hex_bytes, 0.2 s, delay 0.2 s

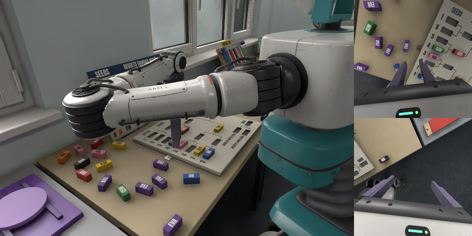R 585 314 991, 0 100 0, 95 0 30, 128. L -16 389 645, 0 100 1, 9 -1 100, 43. Base. Camera 488, -2 43 90, 100 4 0

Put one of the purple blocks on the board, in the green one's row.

8008008008008008000009185AE857804801947AA6800800800
